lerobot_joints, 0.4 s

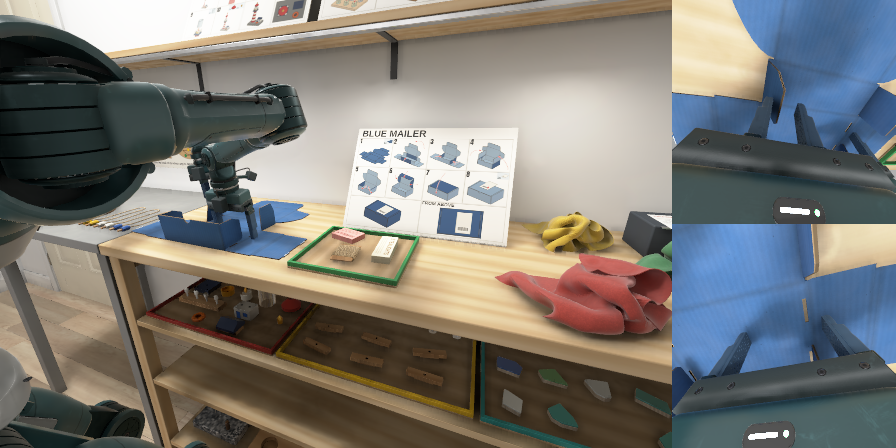R joints 92 10 -109 81 87 -69 72, 504 -5 16, 14 0 -99, 1 -100 0, 99. L joints 87 24 -93 61 96 -81 36, 588 143 63, -1 -13 -99, -1 -99 13, 32. Torso joints 356. Base. Camera -132 -590 321, 86 39 -34, 40 -91 -3
{"right_j1.pos": 91.7, "right_j2.pos": 10.1, "right_j3.pos": -109.3, "right_j4.pos": 80.8, "right_j5.pos": 86.9, "right_j6.pos": -69.0, "right_j7.pos": 71.9, "right_grip.pos": 90, "left_j1.pos": 86.8, "left_j2.pos": 23.9, "left_j3.pos": -92.7, "left_j4.pos": 61.0, "left_j5.pos": 95.9, "left_j6.pos": -80.8, "left_j7.pos": 36.0, "left_grip.pos": 29, "t1.pos": 356.3, "forward.pos": 0.0, "left.pos": 0.0, "turn_left.pos": 0.0}

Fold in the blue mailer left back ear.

{"right_j1.pos": 90.6, "right_j2.pos": 9.2, "right_j3.pos": -110.1, "right_j4.pos": 79.8, "right_j5.pos": 86.5, "right_j6.pos": -68.6, "right_j7.pos": 71.2, "right_grip.pos": 91, "left_j1.pos": 86.6, "left_j2.pos": 15.3, "left_j3.pos": -95.1, "left_j4.pos": 43.2, "left_j5.pos": 97.6, "left_j6.pos": -94.1, "left_j7.pos": 27.5, "left_grip.pos": 27, "t1.pos": 355.5, "forward.pos": 0.0, "left.pos": 0.0, "turn_left.pos": 0.0}
